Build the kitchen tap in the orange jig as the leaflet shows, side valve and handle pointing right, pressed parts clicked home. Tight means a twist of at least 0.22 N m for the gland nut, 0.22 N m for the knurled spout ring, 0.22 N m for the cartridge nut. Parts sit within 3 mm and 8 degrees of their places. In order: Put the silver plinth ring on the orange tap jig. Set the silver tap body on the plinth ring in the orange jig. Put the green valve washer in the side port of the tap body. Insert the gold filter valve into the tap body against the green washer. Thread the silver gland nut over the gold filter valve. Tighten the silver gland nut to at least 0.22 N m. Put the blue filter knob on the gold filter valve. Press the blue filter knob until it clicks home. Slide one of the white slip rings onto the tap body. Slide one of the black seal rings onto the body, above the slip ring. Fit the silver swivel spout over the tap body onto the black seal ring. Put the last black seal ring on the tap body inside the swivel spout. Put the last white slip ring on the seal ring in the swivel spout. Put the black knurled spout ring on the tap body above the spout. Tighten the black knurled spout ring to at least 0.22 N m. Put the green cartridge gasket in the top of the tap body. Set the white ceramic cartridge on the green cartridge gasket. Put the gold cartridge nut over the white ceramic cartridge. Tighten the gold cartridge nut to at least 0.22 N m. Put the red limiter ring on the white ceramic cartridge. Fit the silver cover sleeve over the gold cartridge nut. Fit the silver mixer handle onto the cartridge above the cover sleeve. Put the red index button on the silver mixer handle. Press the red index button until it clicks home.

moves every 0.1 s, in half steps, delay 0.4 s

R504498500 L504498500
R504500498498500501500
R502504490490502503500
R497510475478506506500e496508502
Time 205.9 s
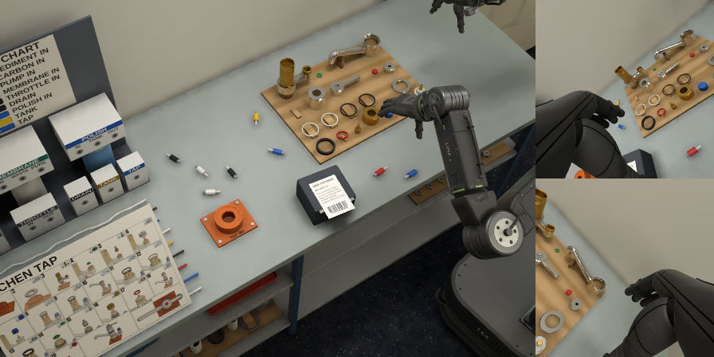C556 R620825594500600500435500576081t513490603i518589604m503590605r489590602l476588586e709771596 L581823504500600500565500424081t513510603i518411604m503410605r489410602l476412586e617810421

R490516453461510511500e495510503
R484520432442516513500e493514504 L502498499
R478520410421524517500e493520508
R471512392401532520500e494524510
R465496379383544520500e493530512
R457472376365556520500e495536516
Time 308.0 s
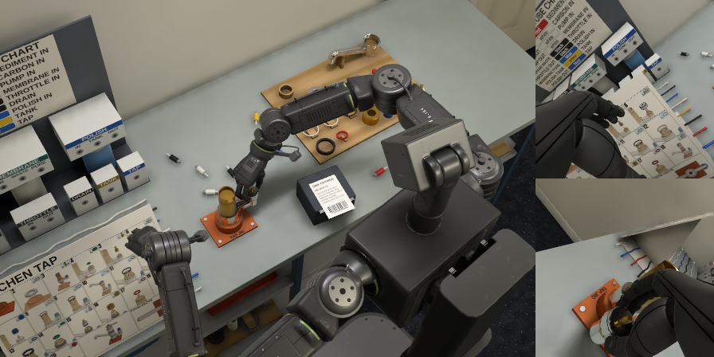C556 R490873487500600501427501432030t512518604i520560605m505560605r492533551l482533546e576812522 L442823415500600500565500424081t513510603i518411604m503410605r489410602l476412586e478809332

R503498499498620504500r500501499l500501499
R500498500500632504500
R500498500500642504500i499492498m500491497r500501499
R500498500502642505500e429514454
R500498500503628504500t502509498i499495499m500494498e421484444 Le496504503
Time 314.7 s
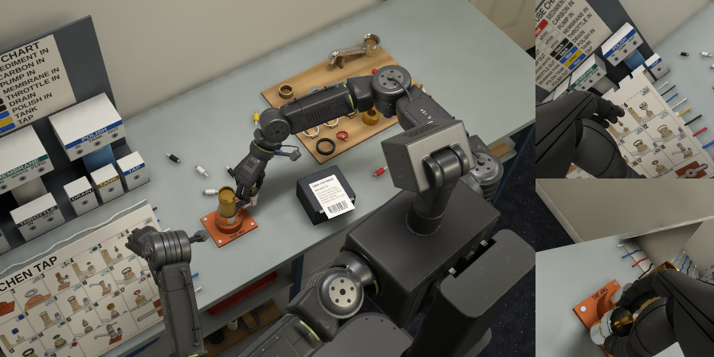C556 R490874487500600500433500426030t513518604i520561605m506560605r492534552l483533547e575814521 L442823416500600500565500424081t513510603i518411604m503410605r489410602l476412586e478809332

R503498499500598500500i499494499e500424500 Le499500502
R505498498499610502500t501514497r499501499l500501499e500462500
R504498497496616503500
R502498501498628504500
R502498501500638504500e458528476
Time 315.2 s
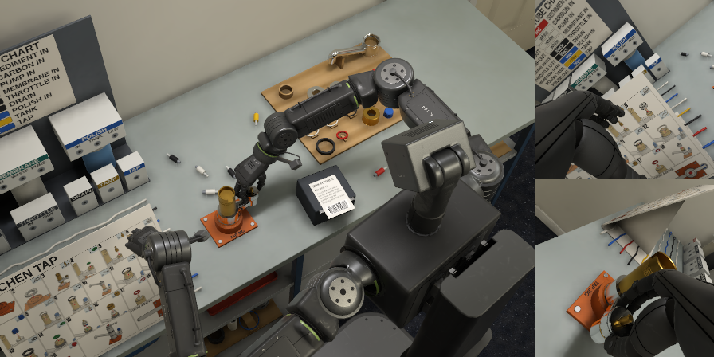C556 R490874487501600502411502455030t513518604i520560605m506560605r492533549l482533544e576805522 L442823415500600500565500424081t513510603i518411604m503410605r489410602l476412586e478809332

R502498501502642505500t503513497m499492498r500501499l500501499
R500498500503638504500t502511498m499493499e420494445 Le495504504
R502496501503612504500t501505499i500497499m500497499e425472444
R502496501504576502500t499500500i500501500m501501500r500499501l500499501
Rt500500499i500502500m501502500e465470468
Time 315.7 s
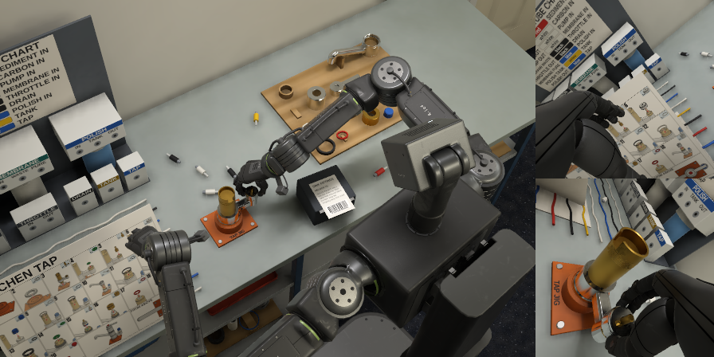C556 R490874487502600499407502537030t512519604i520561605m506561605r491535548l482534544e572807520 L442823415500600500565500424081t513510603i518411604m503410605r489410602l476412586e478809332

R504498502503510499500t501500500i500503500m500503500
R504498502501466498500t501499500i500503500m500503500
R502500501499422497500t501499500
R503500499498384499500e560484544
R504498500498362499500t500499500
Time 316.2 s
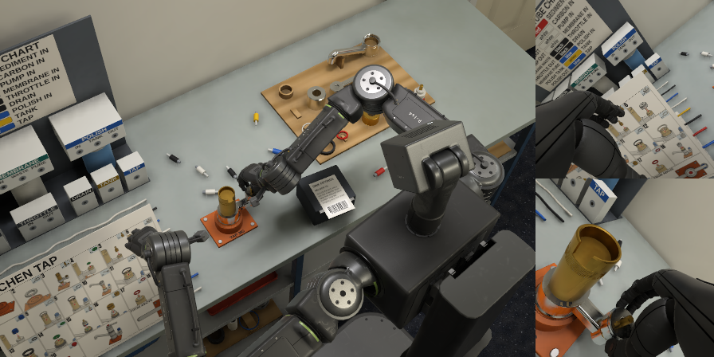C556 R490874487499600500436499577034t511516604i520562605m506563605r492534548l482534544e562803512 L442823415500600500565500424081t513510603i518411604m503410605r489410602l476412586e478810333

R506498501499362502500
R504496500498376504500t500499500r500500501l501500501e534468517
R502494501498390504500r500500503l500500502
R497494501498398504500r500499503l500500502e512522511
R496494500498400504500e518586518
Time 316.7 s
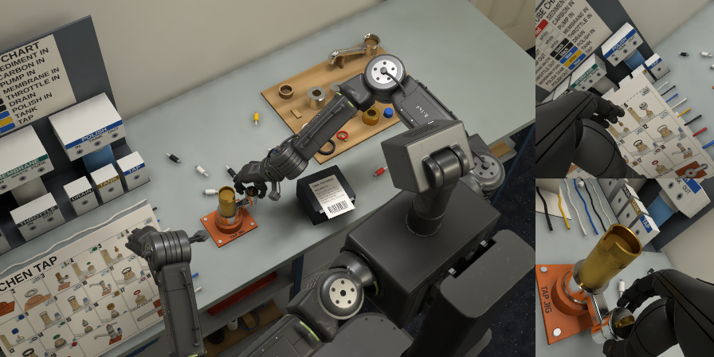C556 R490874487502600500402502519038t512514604i520564605m506565605r492534548l482534544e571799519 L442823416500600500565500424081t513510603i518411604m503410605r489410602l476412586e478810332

R497496501497398505500t501500500m499500500r500500505l501499504e517628515
R504498502495410504500t501505500i500496500m499495500
R505498498495432504500r500501503
R505496496496460503500i500496500m501496500
Rt500499500i500501500m500495500
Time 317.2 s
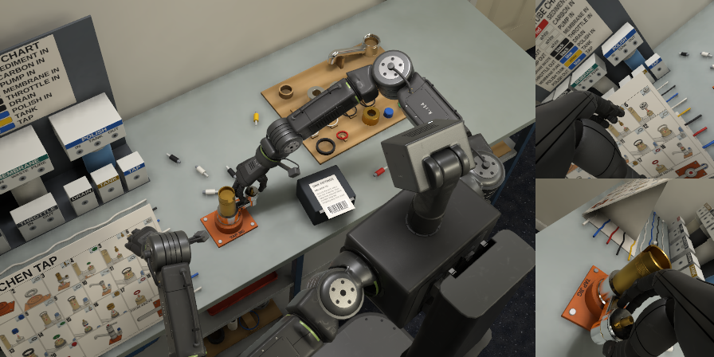C556 R490874487502600502414502450038t512514604i520565605m505564605r492533553l482533547e575805522 L442823415500600500565500424081t513510603i518411604m503410605r489410602l476412586e478810332

Rt500503500i499500500m500499500
Rt501510499i499497500m500498499r500500498l500501499
Rt501513498i500495500m500497499l500500498
Rt500507499i500498500m500499499r500500497
Rt500508499i500497500m500497499l501500498
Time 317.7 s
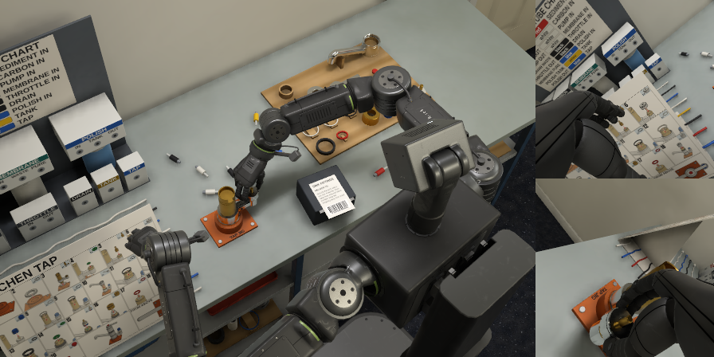C556 R490874487500600500432500426033t513515604i520562605m505560606r492534556l482533550e575815521 L442823415500600500565500424081t513510603i518411604m503410605r489410602l476412586e478810332

R503500499500508500500t500510498i499496499m500496498r500500498l501500498
R503500499500522500500t501511498m500495499r500500498
R502500501503550499500t501513497i500496499r500500498l500500498
R502500501503578499500m500495499r500500498
R504500500500598500500t502514497i499495499m500494498r500500498l500500498e504436505
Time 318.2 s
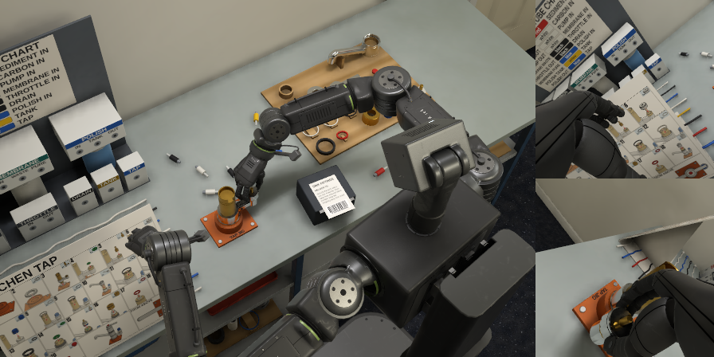C556 R490874487500600500432500427031t513517605i520560605m505560605r492534552l483533547e575815522 L442823416500600500565500424081t513510603i518411604m503410605r489410602l476412586e478810332

R505500498499612502500i499494499r500500498l500501498e506480505
R504500497497624501500r500501498
R500498500498636504500e479526489 Le498502504
R500498500500644504500t503512497m500492498l500501499
R500498500502644505500e435508460
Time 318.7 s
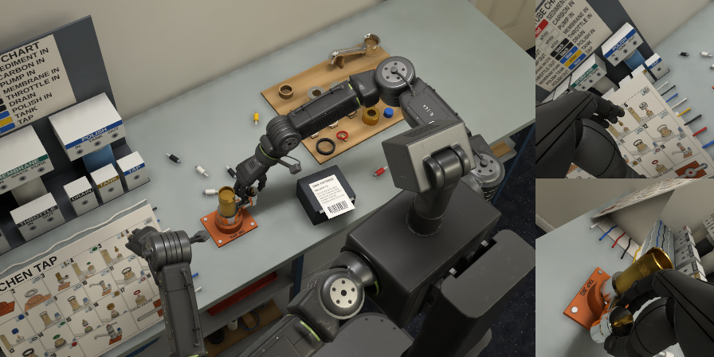C556 R490874487502600501406502467030t512519604i520561605m505561605r492534549l482533544e577806523 L442823415500600500565500424081t513510603i518411604m503410605r489410602l476412586e478810332

R500498500503638504500t503511498i499494499m500494499r500501499e417476442
R502498501503608504500t501505499i499498499m500498499e422460442
R502498501504572502500t499500500i500501500m500501500r500500501l500499501
Rt499500500i500502500m500502500r500499501e467472472
R504498502503506499500t500499500i500503500m500503500
